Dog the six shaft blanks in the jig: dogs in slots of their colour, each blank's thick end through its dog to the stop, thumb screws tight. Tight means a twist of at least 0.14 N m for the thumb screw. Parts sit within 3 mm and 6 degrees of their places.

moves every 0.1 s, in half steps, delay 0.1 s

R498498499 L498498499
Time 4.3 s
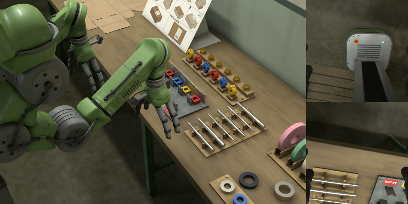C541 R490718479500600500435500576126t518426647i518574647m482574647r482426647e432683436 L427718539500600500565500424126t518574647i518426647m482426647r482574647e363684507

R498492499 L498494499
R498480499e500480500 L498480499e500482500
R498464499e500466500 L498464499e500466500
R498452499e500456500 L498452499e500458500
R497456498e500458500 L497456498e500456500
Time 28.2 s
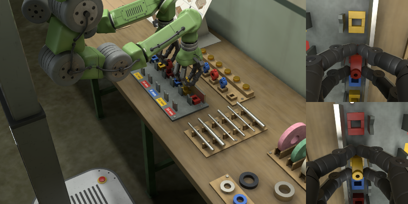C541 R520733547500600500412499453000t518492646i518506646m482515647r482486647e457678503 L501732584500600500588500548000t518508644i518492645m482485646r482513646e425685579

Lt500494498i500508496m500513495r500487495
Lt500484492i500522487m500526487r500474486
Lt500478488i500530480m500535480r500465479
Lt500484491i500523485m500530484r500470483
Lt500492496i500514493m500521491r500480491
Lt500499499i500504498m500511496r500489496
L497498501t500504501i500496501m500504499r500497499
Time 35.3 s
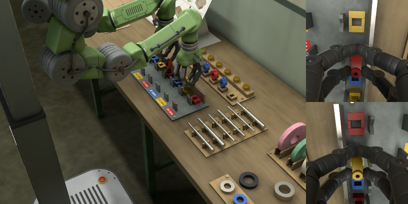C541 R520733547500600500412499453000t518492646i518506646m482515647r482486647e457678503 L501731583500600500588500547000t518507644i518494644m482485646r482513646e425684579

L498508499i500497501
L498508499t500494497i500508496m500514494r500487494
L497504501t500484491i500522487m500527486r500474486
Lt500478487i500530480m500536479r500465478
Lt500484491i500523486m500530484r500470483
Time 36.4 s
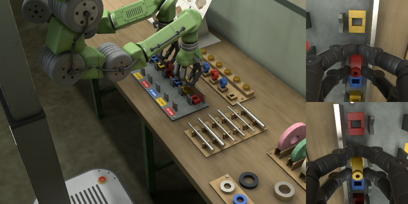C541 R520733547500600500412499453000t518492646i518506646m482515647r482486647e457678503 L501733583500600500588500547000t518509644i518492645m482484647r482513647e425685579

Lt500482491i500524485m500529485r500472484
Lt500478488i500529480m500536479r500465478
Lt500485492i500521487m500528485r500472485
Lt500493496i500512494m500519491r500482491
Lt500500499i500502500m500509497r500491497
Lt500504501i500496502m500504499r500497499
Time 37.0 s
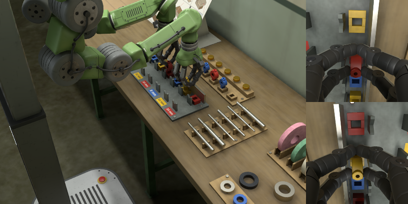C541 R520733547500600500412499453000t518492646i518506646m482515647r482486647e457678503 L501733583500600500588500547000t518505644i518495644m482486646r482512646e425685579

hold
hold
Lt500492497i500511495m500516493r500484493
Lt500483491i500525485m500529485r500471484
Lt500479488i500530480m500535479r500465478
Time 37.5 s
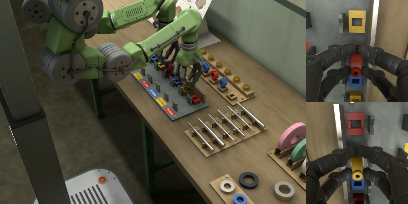C541 R520733547500600500412499453000t518492646i518506646m482515647r482486647e457678503 L501733583500600500588500547000t518506644i518494644m482486646r482513646e425685579

Lt500485491i500523486m500530484r500470483
Lt500492495i500513492m500521490r500479490
Lt500499499i500504498m500511496r500489496
Lt500504502i500496502m500503499r500496499
Li500496502
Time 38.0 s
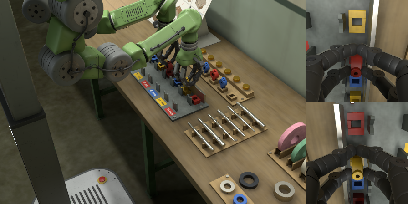C541 R520733547500600500412499453000t518492646i518506646m482515647r482486647e457678503 L501733583500600500588500547000t518507644i518494644m482485646r482513646e425685579

hold
Lt500494497i500508496m500514494r500487494
Lt500484491i500522487m500527486r500474486
Lt500478487i500531480m500536479r500465478
Lt500483491i500524486m500531484r500470483
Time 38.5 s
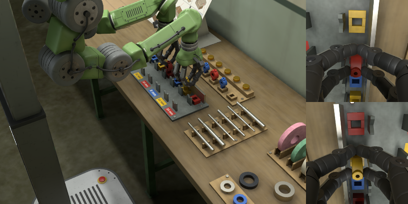C541 R520733547500600500412499453000t518492646i518506646m482515647r482486647e457678503 L501733583500600500588500547000t518505643i518495643m482486646r482512646e425685579

Lt500491495i500514492m500522490r500479489
Lt500498499i500505498m500512496r500488495
Lt500504501i500496502m500503499r500496499
Lm500504499r500496499
hold
Lt500495498i500507497m500512495r500488495
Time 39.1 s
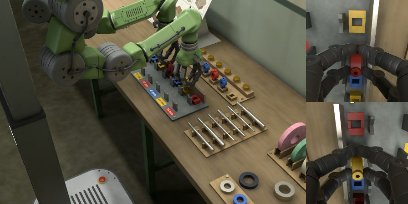C541 R520733547500600500412499453000t518492646i518506646m482515647r482486647e457678503 L501733583500600500588500547001t518509644i518492645m482484647r482513647e425685579

Lt500485493i500521488m500525487r500475487
Lt500478488i500531480m500536479r500465478
Lt500484491i500523485m500530484r500470483
Lt500491496i500514493m500521491r500479490
Lt500499499i500504498m500511496r500489495
Lt500504501i500497502m500503499r500496499
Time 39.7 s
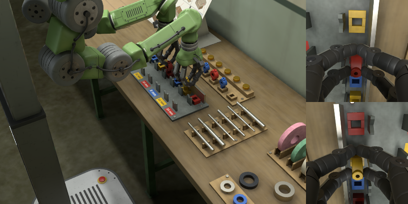C541 R520733547500600500412499453000t518492646i518506646m482515647r482486647e457678503 L501733583500600500588500547000t518505643i518495644m482486646r482512646e425685579

Lm500504499
hold
Lt500492497i500511495m500516494r500484493
Lt500483491i500524485m500529485r500471484
Lt500479488i500529480m500535479r500465478
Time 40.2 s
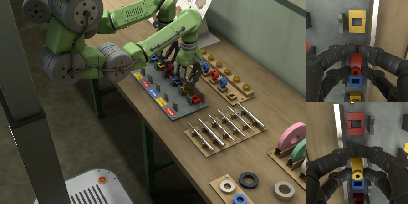C541 R520733547500600500412499453000t518492646i518506646m482515647r482486647e457678503 L501733583500600500588500547000t518506643i518494644m482485646r482512646e425685579

Lt500486492i500521487m500528485r500472485
Lt500493497i500512494m500519492r500481492
Lt500501500i500502499m500509497r500491497
Lt500504502i500496502m500504499r500496499
hold
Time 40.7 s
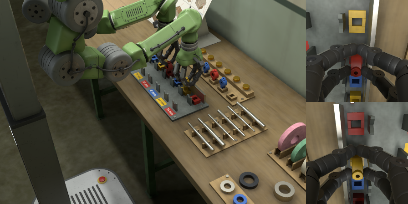C541 R520733547500600500412499453000t518492646i518506646m482515647r482486647e457678503 L501733583500600500588500547000t518507644i518494644m482485647r482513647e425685579

Lt500502501
Lt500492496i500511494m500516493r500484492
Lt500482490i500524485m500529485r500471484
Lt500478487i500529480m500535479r500465478
R498500499 L497500501t500487493i500519489m500527486r500474486
R498508499 L497506501t500494497i500510495m500517492r500483492
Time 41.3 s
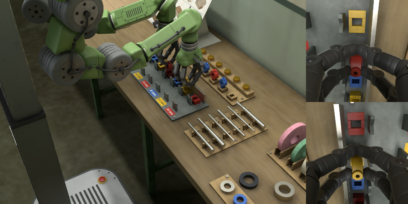C541 R520733547500600500412499453000t518492646i518506646m482515647r482486647e457678502 L501733583500600500588500547000t518505643i518495643m482486646r482512646e425685579

R500512500 L498510499t500502501i500500501m500507498r500493498
R500512500 L498508499t500504501i500496502m500504499r500496499
R497506501 L498504499
R497502501 Lt500499499i500502499m500509496r500491496
Lt500488494i500517491m500523489r500478489
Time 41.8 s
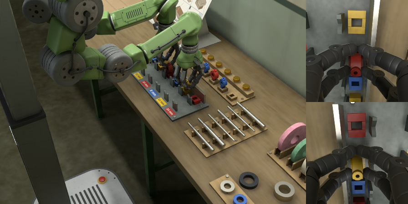C541 R520736547500600500412499453000t518492646i518506646m482515647r482486647e457679503 L501735583500600500588500547001t518509644i518492645m482484647r482513647e425686579

Lt500479488i500529481m500534480r500466479
Lt500482490i500525484m500533482r500468481
Lt500489495i500516491m500524489r500477488
Lt500497498i500506497m500514494r500486494
Lt500504502i500496502m500504499r500496499
Li500496502m500504499r500496499
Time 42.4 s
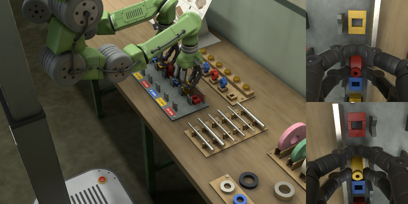C541 R520736547500600500412499453000t518492646i518506646m482515647r482486647e458679503 L501735583500600500588500547000t518507643i518494644m482485646r482512646e425686579

Lt500503501
Lt500495498i500506498m500512496r500488496
Lt500485492i500521488m500525488r500475487
Lt500477487i500531479m500535479r500465478
Lt500481489i500527482m500534480r500466479
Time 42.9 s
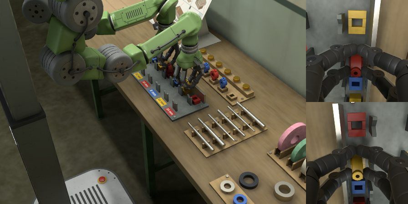C541 R520736547500600500412499453000t518492646i518506646m482515647r482486647e458679503 L501735583500600500588500547000t518505643i518495643m482486646r482511646e425686579

Lt500488494i500518490m500525488r500475487
Lt500496498i500509496m500516494r500484494
Lt500503501i500499501m500506498r500494498
Lt500504501i500496502m500504499r500497499
hold
Lt500499499i500502499m500509497r500491497
Lt500488494i500517490m500523490r500478489
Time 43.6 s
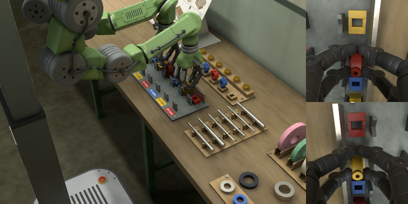C541 R520736547500600500412499453000t518492646i518506646m482515647r482486647e458679503 L501735583500600500588500547001t518509644i518492645m482485646r482513646e425686579

Lt500479488i500529480m500534480r500466479
Lm500534480
Lt500488494i500517490m500525487r500475487
Lt500495498i500508497m500516494r500484494
Lt500502501i500498501m500506498r500494498
Lt500504501i500495502m500503499r500496499
hold
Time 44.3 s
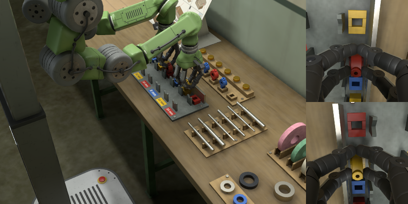C541 R520736547500600500412499453000t518492646i518506646m482515647r482486647e458679503 L501735583500600500588500547000t518508644i518493644m482485646r482513646e425686579

Lt500501500i500499501m500506498r500494498
Lt500490495i500515492m500520491r500480490
Lt500480490i500528483m500532483r500468482
Lt500479489i500529481m500535480r500465479
Lt500487494i500518490m500526487r500474487
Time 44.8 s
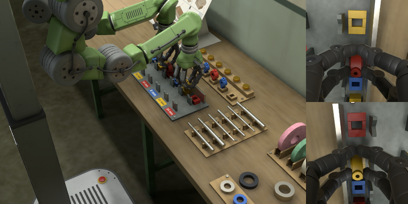C541 R520736547500600500412499453000t518492646i518506646m482515647r482486647e458679503 L501735583500600500588500547000t518505643i518495643m482486646r482511646e425686579

Lt500495498i500509496m500517493r500484493
Lt500502501i500500501m500507498r500493498
Lt500505501i500496502m500504499r500497499
hold
Lt500499499i500502499m500509497r500491497
Lt500487494i500517491m500522490r500477489
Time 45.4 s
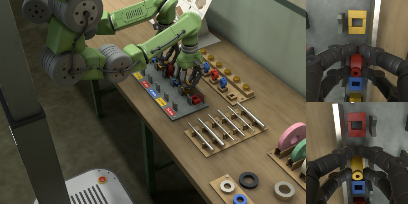C541 R520736547500600500412499453000t518492646i518506646m482515647r482486647e458679503 L501735583500600500588500547002t518509644i518492645m482485646r482513646e425686579

Lt500478488i500529480m500534480r500466479
Li500527481m500535479r500465478
Lt500488493i500518489m500526486r500474486
Lt500495498i500509496m500517493r500484493
Lt500502501i500499501m500507498r500493498
Lt500505502i500496502m500504499r500497499
Lt500504501i500496502
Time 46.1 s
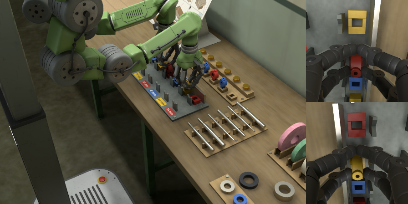C541 R520736547500600500412499453000t518492646i518506646m482515647r482486647e458679503 L501735583500600500588500547000t518508644i518493644m482485646r482513646e425686579

hold
Lt500490495i500513493m500519492r500481491
Lt500480489i500527483m500531483r500469482
Lt500478488i500530480m500535479r500465479
Lt500487494i500519489m500526487r500474486
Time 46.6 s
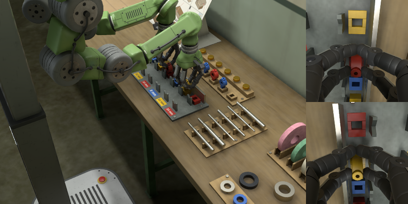C541 R520736547500600500412499453000t518492646i518506646m482515647r482486647e458679503 L501735583500600500588500547000t518505643i518495643m482486646r482512646e425686579

Lt500495498i500510496m500517493r500483493
Lt500502501i500500501m500507498r500493498
Lt500504501i500496502m500504499r500496499
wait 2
Lt500490496i500514493m500519492r500481491
Lt500481490i500527483m500531483r500469482
Lt500479488i500529481m500534480r500466479
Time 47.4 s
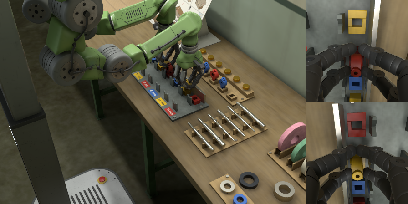C541 R520736547500600500412499453000t518492646i518506646m482515647r482486647e458679503 L501735583500600500588500547000t518506643i518494644m482486646r482512646e425686579

Lt500488493i500518489m500525487r500475487
Lt500495498i500509496m500516493r500484493
Lt500502501i500499501m500506498r500494498
Lt500504502i500496502m500504499r500496499
Lm500504499
hold
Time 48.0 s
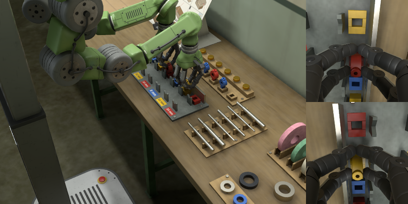C541 R520736547500600500412499453000t518492646i518506646m482515647r482486647e458679503 L501735583500600500588500547001t518509645i518491645m482485646r482513646e425686579

Rt500497500i500502500m500498499r500502499 Lt500505501i500495501m500501499r500500499
Rt500488501i500513501m500506500r500494500 Lt500513502i500487502m500494500r500507500
Rt500483501i500519501m500511500r500489500 Lt500518501i500482501m500490500r500512500
Rt500485501i500518501m500511500r500488500 Li500485501m500490501r500512501
Rt500489500i500511500m500507500r500488500 Lm500494500
Rt500489501r500489501 Lt500502500i500497500
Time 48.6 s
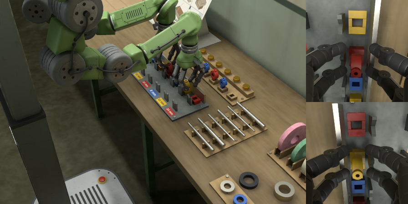C541 R520735547500600500412500453028t518479646i518523647m482525647r482479646e457679503 L500735583500600500588500547036t518527646i518474647m482475647r482524647e425686579

Rt500494500 Lr500501500
Rt500498500 Lt500499500
R497498498t500502500 L497496501
R497494498 L497490501
R498476499r500499500e503498502 L498474499i500501500
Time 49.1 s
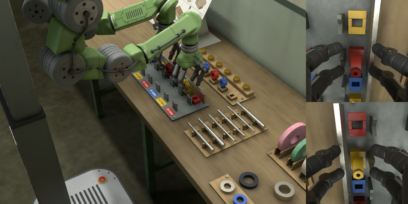C541 R520735547500600500412500453037t518472646i518526647m482526647r482471647e457679503 L500735583500600500588500547038t518527646i518473647m482474646r482526647e425686579

R502460501t500501500r500503500 L502460501
R517460511r500504500 L516466517
R537472520 L530480535
R563486532 L550492557
R581496541 L564498571
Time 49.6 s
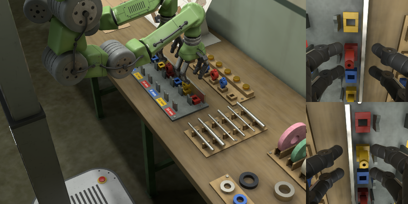C541 R526727550500600500412500453036t518474646i518526647m482526647r482473647e465675508 L505728588500600500588500547037t518527646i518474647m482474646r482526647e432681581

R587500545 L570498577
R586498544 L567498574
R568498535 L554496562
R548496525 L539496543
R523502512 L519502523
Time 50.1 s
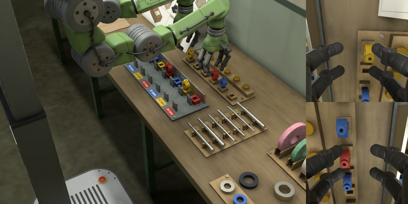C541 R547728561498600499412498453036t518474646i518526647m482526647r482474647e483669519 L522728606499600500588501547037t518527646i518474647m482474646r482526647e448673590

R507506504 L503506507
hold
L498500499
hold
hold
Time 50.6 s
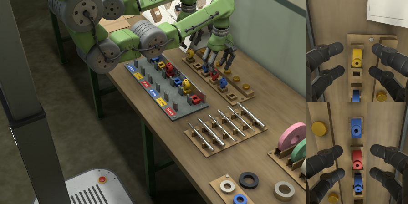C541 R549729562500600500412499453036t518474646i518526647m482526647r482474647e484669519 L524729608500600500588500547037t518527646i518474647m482474646r482526647e449673590

hold
hold
R497510498t500505500i500495500m500495500r500505500 L497510498t500496500i500505500m500505500r500494500
R495522497 L497522498
R497530498500498500500i500495500m500495500r500505500 L496528500t500496500i500505500
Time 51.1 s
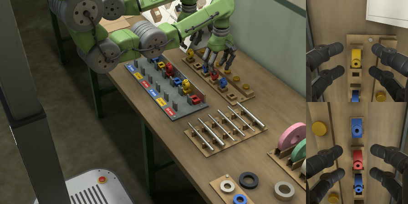C541 R549730562499600500412499453032t518476646i518524647m482524647r482476647e484670519 L524731608499600500588500547033t518525646i518476647m482476646r482523647e449674590

R497526501t500504500i500495500m500495500r500505500 L497524501t500496501i500505500m500505500r500494500
R497520501t500504500i500495500m500495500r500505500 L497518501t500496501i500505500m500504500r500494500
R497510501t500504500i500495500m500495500r500505500 L498510499t500496500i500505500m500504500r500494500
Rt500504500i500495500m500495500r500505500 Lt500494500i500505500m500505500r500494500
R497498498t500504500i500495500m500495500r500505500 Lt500494500i500505500r500494500
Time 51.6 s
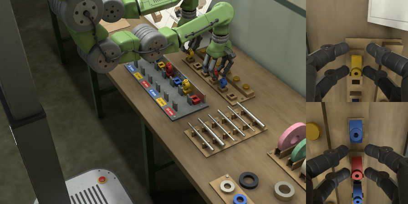C541 R549736562499600500412499452018t518483646i518517647m482517647r482483647e484672519 L524736608500600500588500547020t518519647i518483647m482482646r482515647e449676590

Rt500504500i500495500m500495500r500505500 Lt500495500i500505500m500505500r500494500
Rt500504500i500495500m500498500r500501500 Lt500494500i500505500m500499500r500499499
Rt500504500i500495500m500500499 Lt500494500i500505500m500500499
Rt500504500i500495500m500500499 Lt500495500i500505500
Rt500504500i500495500r500501499 Lt500495500i500506500m500501500
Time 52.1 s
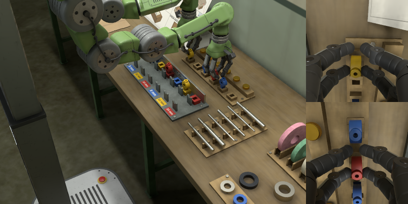C541 R549736562499600500412499452005t518489646i518510647m482515647r482484647e484672519 L524736608500600500588500547003t518509647i518490647m482483647r482514647e448676590

R498498499t500504500i500495500 Lt500499499i500501499r500498499
Rt500504500 Lt500494497i500509496m500510497r500489496
Rt500501500i500498499m500499500r500503499 Lt500486492i500521488m500523490r500477489
Rt500506497i500489494m500489496r500512496 Lt500478487i500531479m500534481r500466480
Rt500502498i500494497m500495498r500507498 Lt500484491i500523486m500526487r500474486
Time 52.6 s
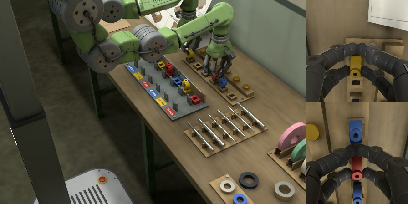C541 R549736562499600500412499452000t518493647i518505647m482515646r482486647e484672519 L524736608500600500588500547000t518505645i518495645m482485646r482511646e448676590

Lt500492496i500513493m500516493r500484493
R498490499r500505498 L498488499t500499499i500503499m500506498r500494498
R497480498 L497478501t500501500i500500499m500503499r500496499
R498460499 L496460500i500500499
R495444497 L492444497t500500499i500500499
R482434479i500496498 L476434492m500505498r500495498
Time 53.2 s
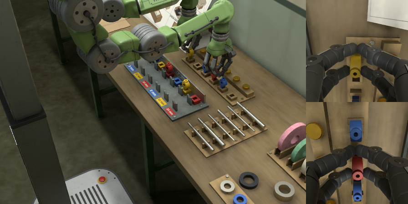C541 R549731562500600500412500452000t518492646i518505646m482515646r482486647e484670519 L524731608500600500588500547000t518507646i518493645m482484647r482512647e448674590

R465438457 L453436485t500491495i500514493m500518492r500483492
R449458435 L427458473t500482490i500526485m500530484r500470483
R437482419t500502499 L410482467t500481489i500527483m500532482r500468481
R431496410 L402498465t500488493i500517490m500523489r500477488
R434500412 L405500467t500496497i500507496m500513495r500487494
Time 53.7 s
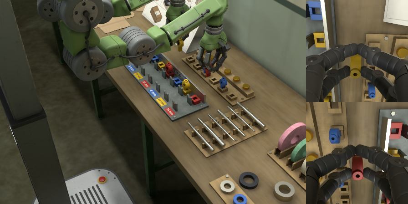C541 R538720547500600500412500452000t518492646i518505646m482515646r482486646e470671507 L508720603501600500588499548000t518505644i518495644m482485646r482511646e432677585

R445508426 L420510474t500503501i500498501m500503499r500496499
R458518446 L441520482i500497501
R477534469 L469538490499500502500m500504499
R492544490 L488546497t500496498i500505498m500511497r500489496
R498536499 L497538501t500486493i500519490m500524489r500476488
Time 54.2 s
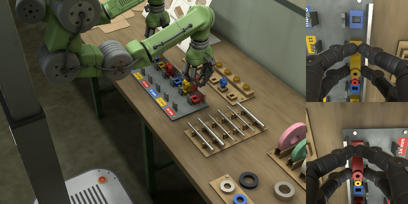C541 R527725532500600500412500452000t518492646i518505646m482515646r482486646e459676499 L493726597500600500588500547000t518508645i518493645m482484646r482512647e419683582

R500518500 L500520500t500478487i500530480m500535480r500465478
R497506498i500497498 Lt500482490i500525484m500532483r500469481
Lt500490494i500515491m500523489r500478488
Lt500497498i500506497m500513495r500487494
Lt500504501i500496502m500504499r500497499
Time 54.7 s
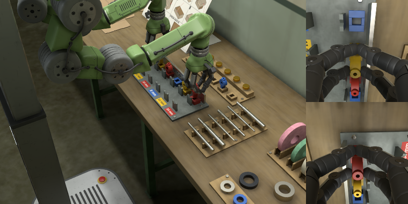C541 R527729532500600500412499452000t518492646i518505646m482515646r482486646e459677499 L493730597500600500588500547000t518506644i518495644m482485646r482511646e419685582

hold
Li500497501
Lt500495498i500506497m500512496r500488495
Ri500496499 Lt500485493i500521488m500525488r500475487
L496498500t500478487i500530479m500535479r500464477
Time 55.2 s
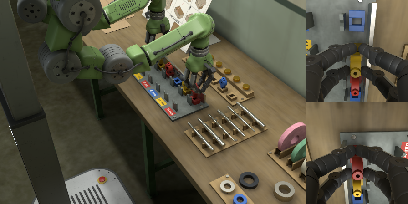C541 R528730533499600500412499452000t518492646i518505646m482515646r482486646e459677499 L493730598500600500588500547000t518507644i518494644m482485646r482512647e419685582

Lt500485492i500522487m500528485r500471484
Lt500492496i500512494m500519492r500481491
Lt500500499i500502500m500508497r500491496
Lt500504501i500496502m500503499r500496499
hold
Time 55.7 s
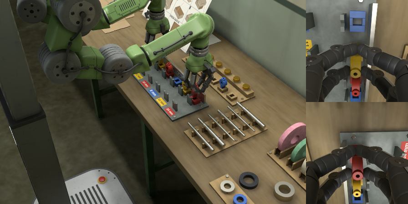C541 R528729533499600500412499452000t518492646i518505646m482515646r482486646e459677499 L493730598500600500588500547000t518507644i518495644m482485646r482512646e419685582

hold
Lt500492497i500511495m500516494r500484493
Lt500482491i500524486m500529486r500471484
Lt500478487i500529480m500535479r500465477
Lt500485491i500522486m500529484r500471483
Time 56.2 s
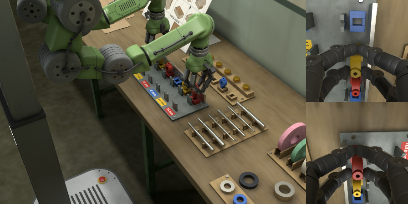C541 R527729533499600500412499452000t518492646i518505646m482515646r482486646e459677499 L493730598500600500588500547000t518506643i518495644m482485646r482511646e419685582

Lt500492496i500512493m500520491r500480490
Lt500500499i500502499m500510497r500490496
Lt500504502i500496502m500503499r500496499
hold
Lt500502501
